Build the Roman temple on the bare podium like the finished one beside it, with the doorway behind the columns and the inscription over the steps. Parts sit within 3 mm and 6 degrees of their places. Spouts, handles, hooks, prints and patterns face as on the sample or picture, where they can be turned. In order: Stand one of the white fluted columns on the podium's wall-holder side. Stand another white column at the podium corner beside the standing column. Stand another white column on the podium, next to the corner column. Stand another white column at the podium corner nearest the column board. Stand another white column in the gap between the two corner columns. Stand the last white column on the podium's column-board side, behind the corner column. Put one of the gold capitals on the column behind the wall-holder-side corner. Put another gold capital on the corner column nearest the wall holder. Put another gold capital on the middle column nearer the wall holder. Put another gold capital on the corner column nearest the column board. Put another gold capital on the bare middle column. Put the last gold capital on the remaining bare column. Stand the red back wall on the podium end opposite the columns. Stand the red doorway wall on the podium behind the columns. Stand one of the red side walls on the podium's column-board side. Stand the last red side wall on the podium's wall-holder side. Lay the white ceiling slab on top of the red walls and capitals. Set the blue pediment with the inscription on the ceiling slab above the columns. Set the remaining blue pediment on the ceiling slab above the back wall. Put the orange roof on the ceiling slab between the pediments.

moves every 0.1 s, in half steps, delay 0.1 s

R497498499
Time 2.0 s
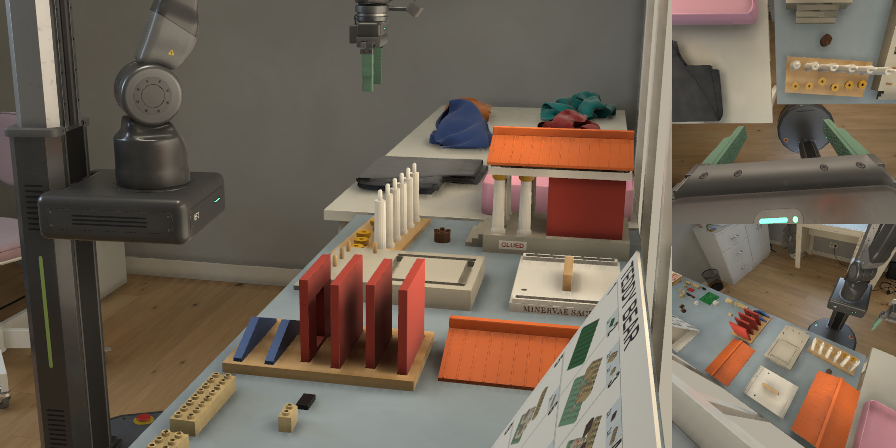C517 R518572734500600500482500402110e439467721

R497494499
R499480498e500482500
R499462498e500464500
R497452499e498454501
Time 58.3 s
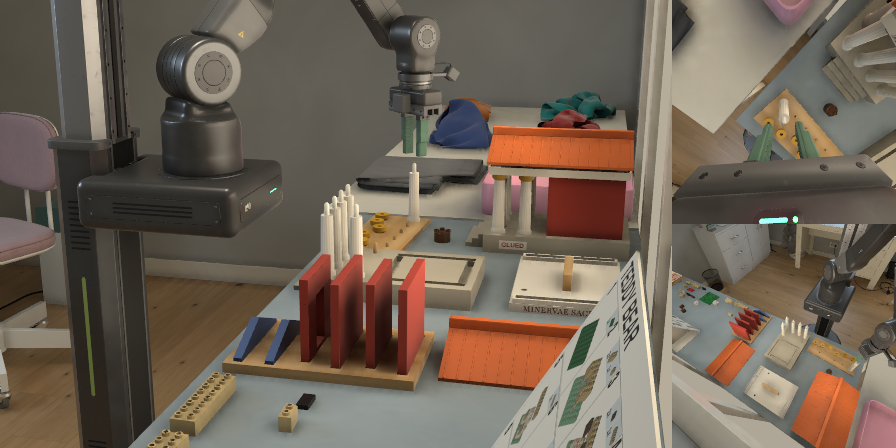C517 R538604720500600500558500418031e490467706

hold
R497498499
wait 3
R498498496
hold
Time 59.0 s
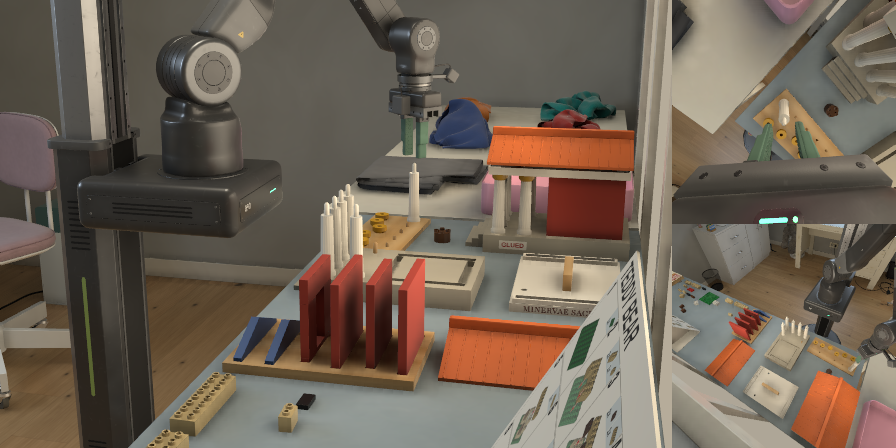C517 R538605720500600500558500418031e491467707

hold
hold
R497508499501502502500
R497520499
R499534498
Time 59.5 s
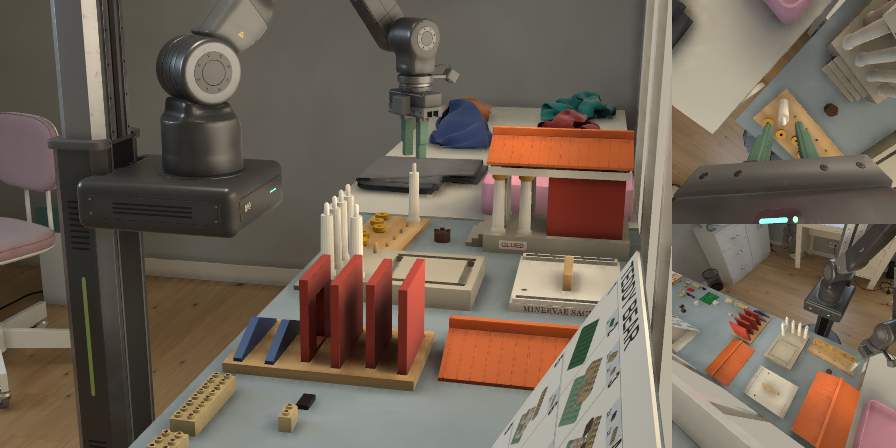C517 R538605719500600500557500418031e491467707

R499544498
R497546499
R497542499
R499532498
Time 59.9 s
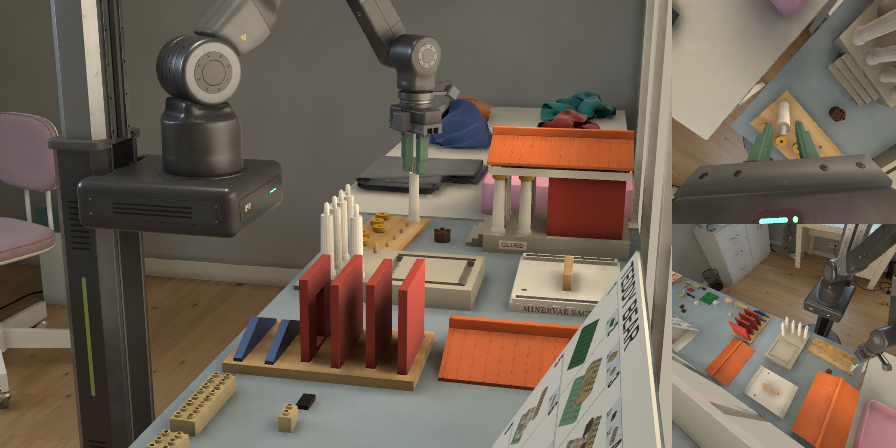C517 R538614720499600500557500418031e497473711

R499520498
R497508499
R497502499
hold
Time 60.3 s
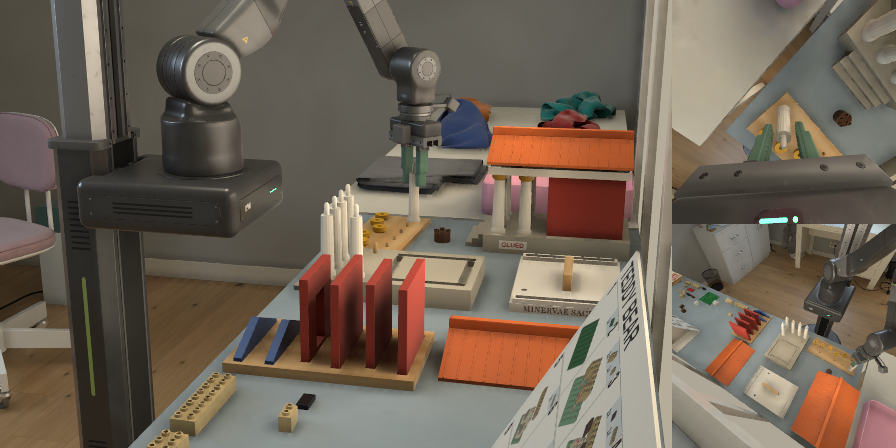C517 R538619719499600500557500418031e500476713

R499498498502500499469
hold
R497498499500500500500
hold
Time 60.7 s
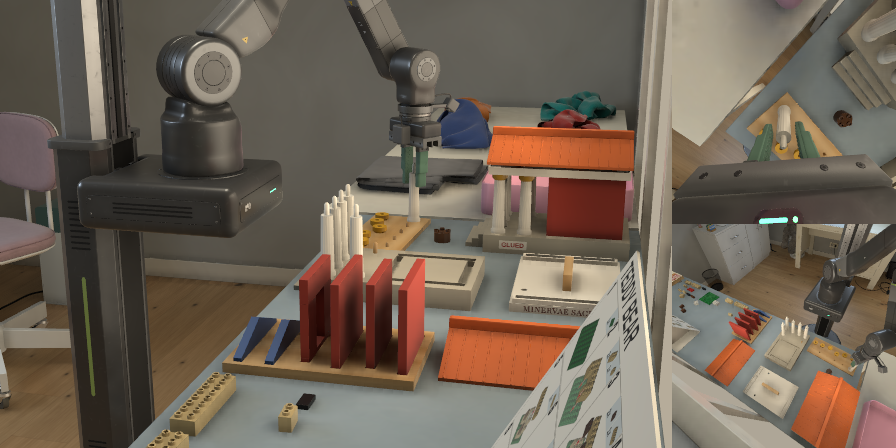C517 R538619719500600501557501418031e500476712

hold
hold
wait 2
R499484498
R498468496
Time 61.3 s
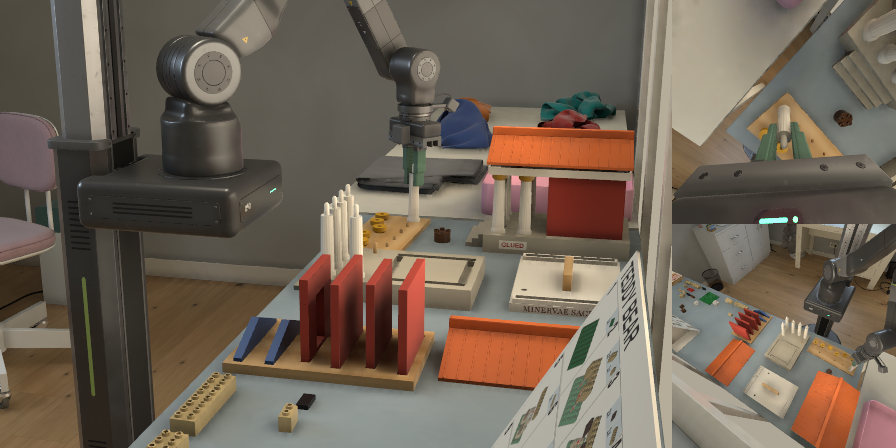C517 R538619720499600500557501418018e500476713

R494450485
R489440470
R484448442
R475466417
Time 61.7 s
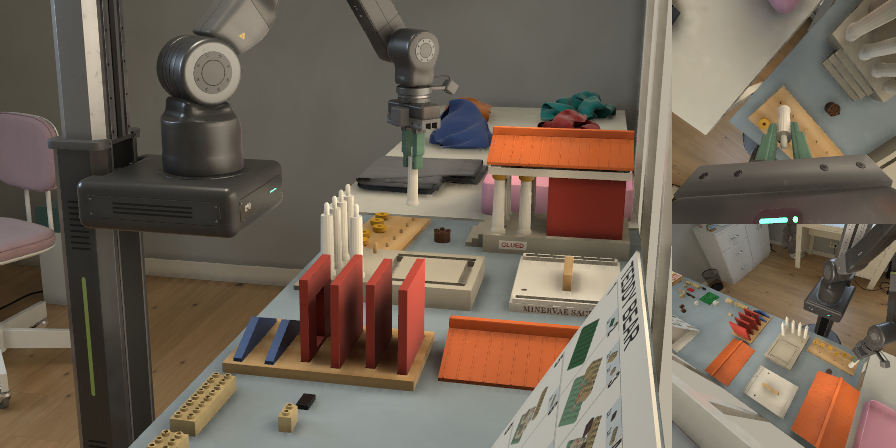C517 R537608715500600501557501418018e494469707

R470476400499502498500
R469480392
R466482391
R466484391
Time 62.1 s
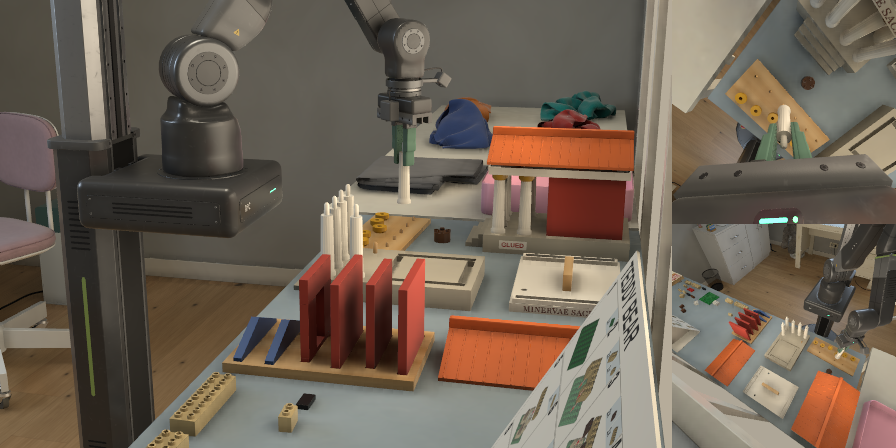C517 R531603694500600501556500417018e490462694

R468484390
R468482390498502501500
R468482390
R466484391
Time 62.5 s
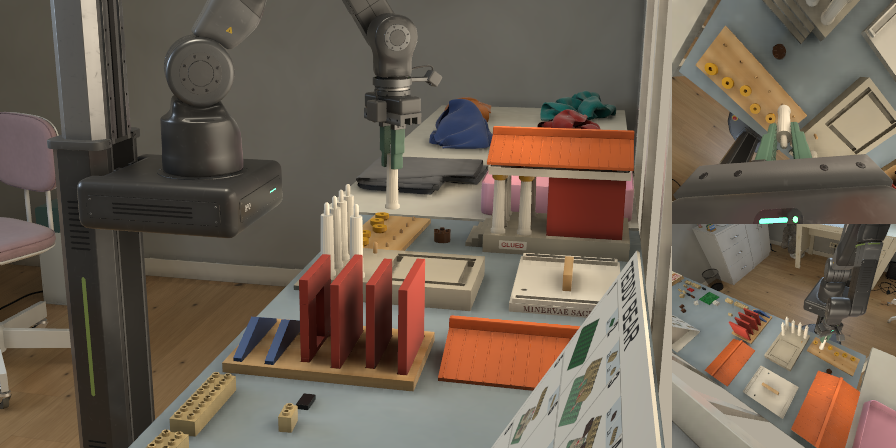C517 R524600670500600501556501417018e486458681

R470486395
R472492403
R478512424
R485532450
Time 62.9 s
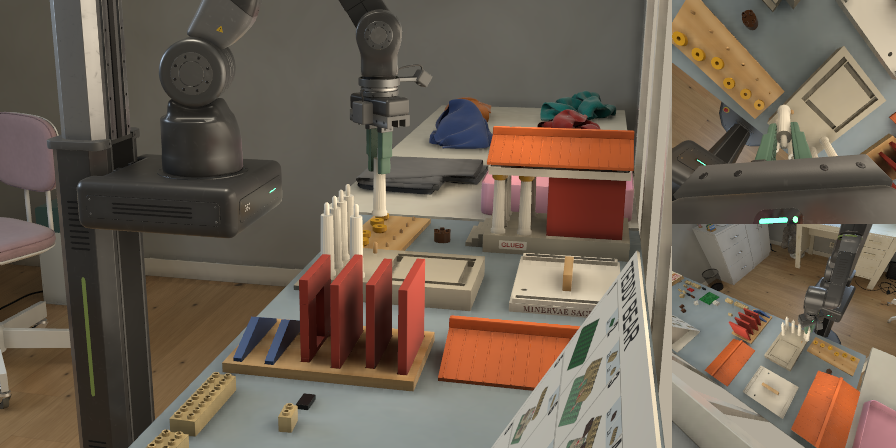C517 R518598649500600501556501417018e482456669

R493538475
R499532492
R497518499
R498506501
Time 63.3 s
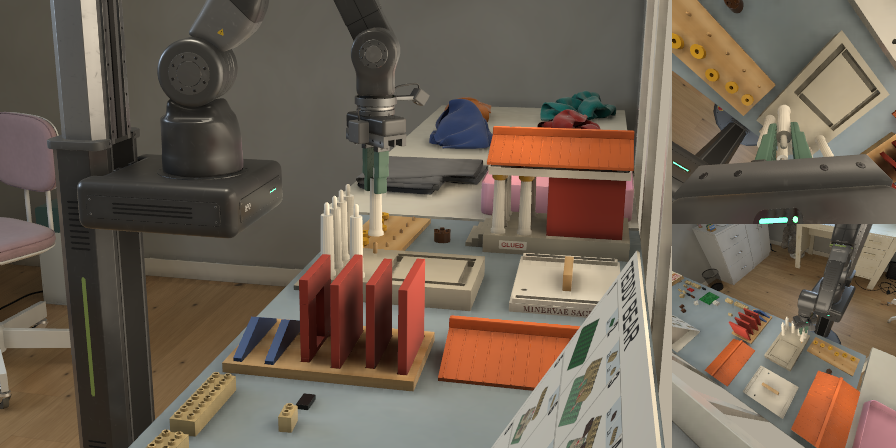C517 R517605644500600500556500417018e490460664

hold
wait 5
R499502503
R499506503
R497510503
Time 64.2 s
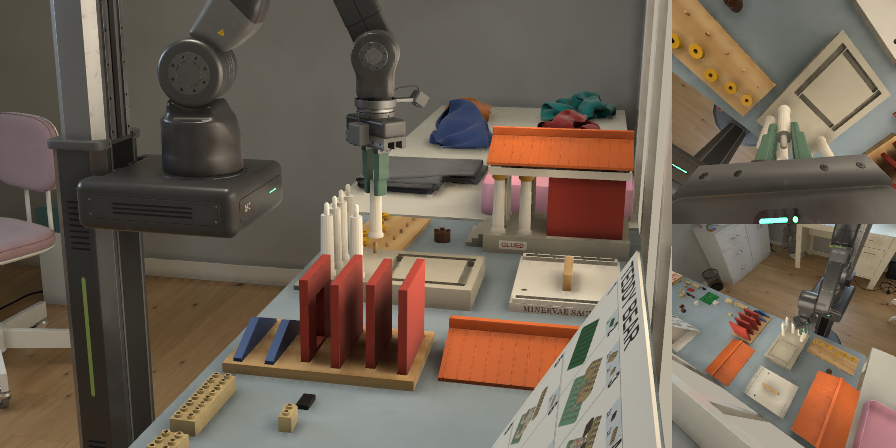C517 R517606644500600500556500417018e491460664

R496510502
R498510501499502498500
R500510500
R498512501500500500500
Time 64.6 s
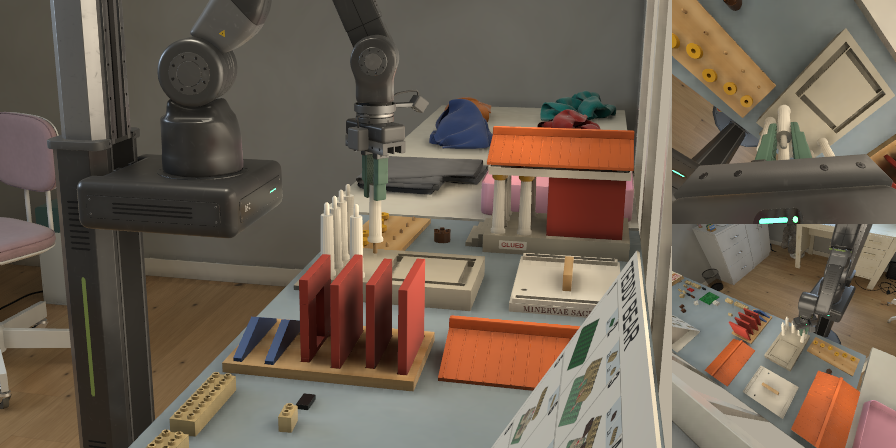C517 R516608645500600500555500417018e493462664

R498512501
R500512500
R500510500
R498510501
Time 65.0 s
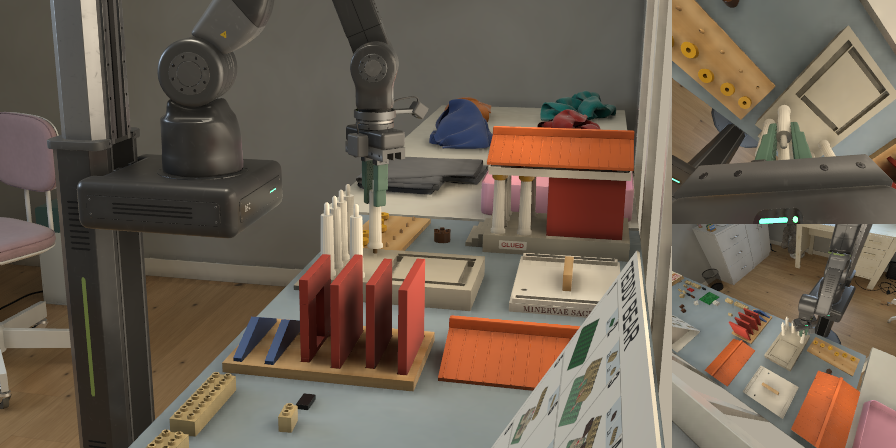C517 R516611645500600500555500417018e496464664

R498510501
R498510501
R500508500
hold
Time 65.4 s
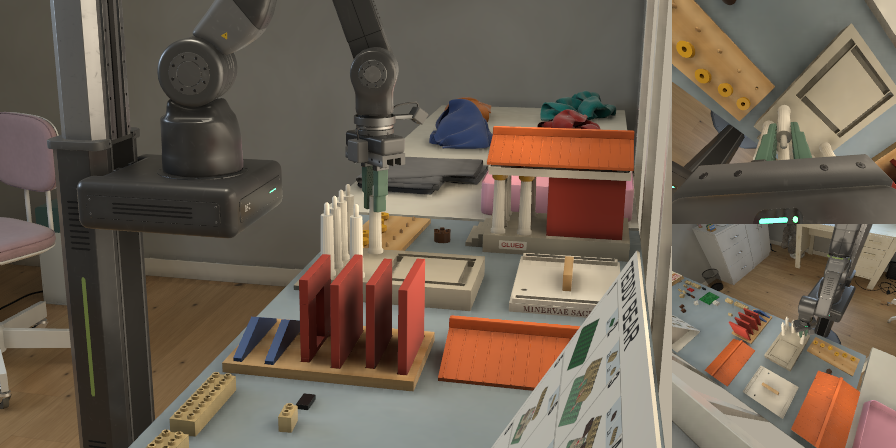C517 R516613645500600500555500417018e499465663

hold
R498500501
hold
hold
hold
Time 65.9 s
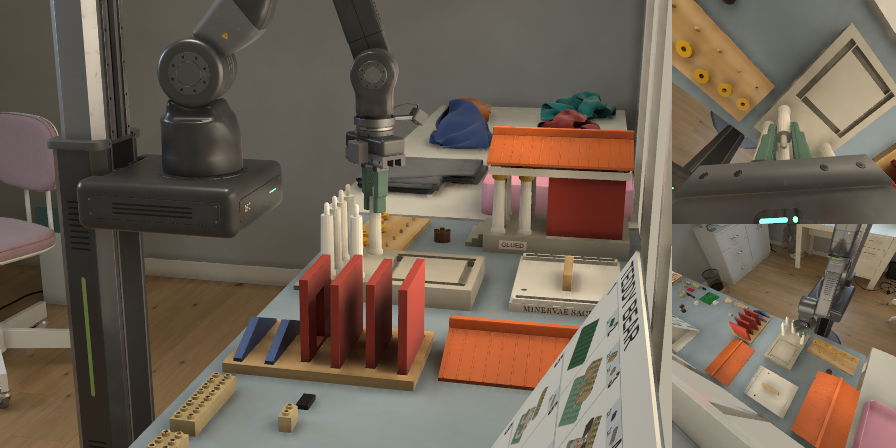C517 R516613645500600500555500417018e499465663

R500500500500500500513
hold
hold
hold
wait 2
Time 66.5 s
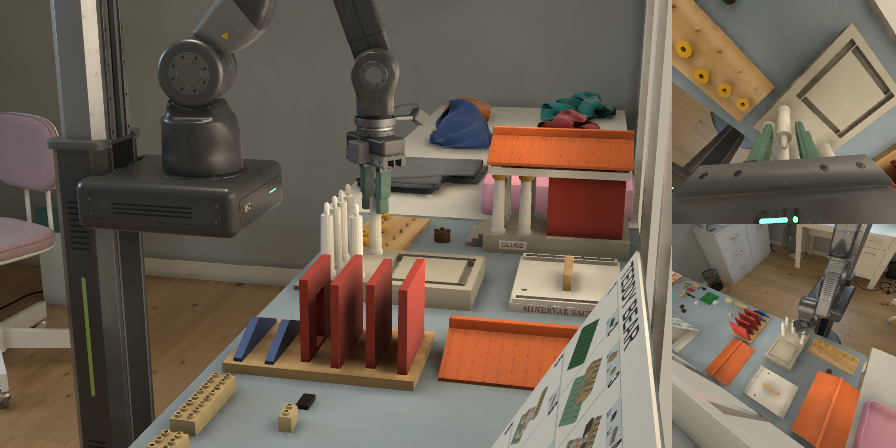C517 R517613645500600500555500417031e499465663

hold
hold
R498486501
R498470501
R496450502
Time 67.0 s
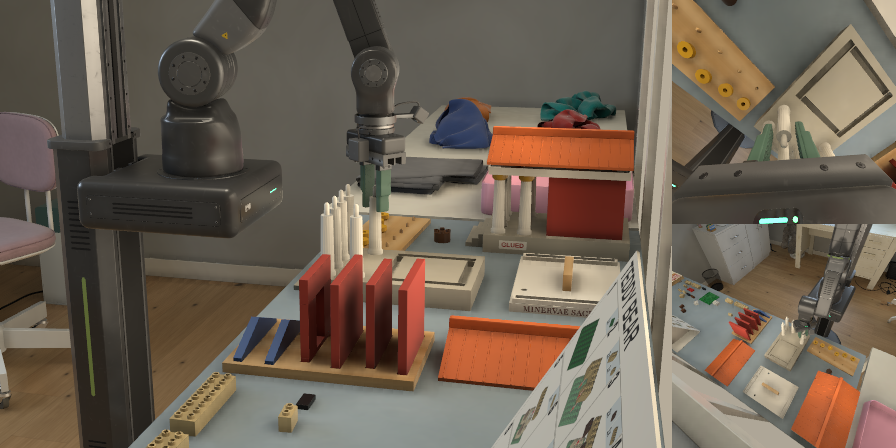C517 R517611645500600500555500417031e498465663

R496438502
R495442504500502500500
R495458509500508500500
R496476511500524500500
